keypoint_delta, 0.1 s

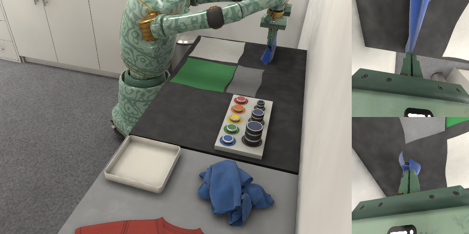R 437 654 1424, -1 100 -2, -93 0 38, 2. L 505 654 1590, 1 100 1, -93 0 37, 2. Base. Camera 1553, 0 61 79, 100 0 0

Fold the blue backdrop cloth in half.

R489509505497500499506500496 L487509506506500496497500499 B500500500
